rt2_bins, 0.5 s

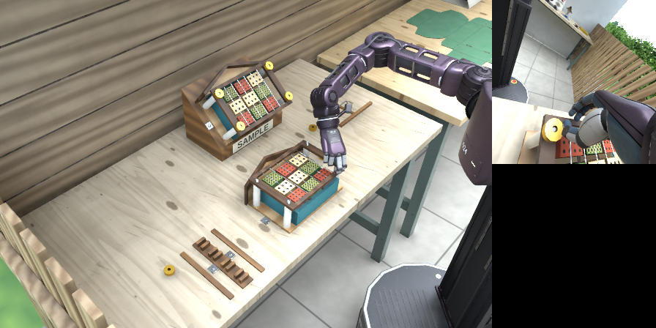R 438 -111 120, 0 0 -100, -24 97 0, 15, tips 23 36 97, 20 64 105, 6 63 105, -8 34 55, -18 33 50. Base. Camera 719 923 1076, -1 -74 -67, -100 2 0

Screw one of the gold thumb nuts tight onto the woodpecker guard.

0 114 123 130 128 128 128 98 121 126 128 128 128 128 128 128 128 128 128 128 128 128 128 128 128 128
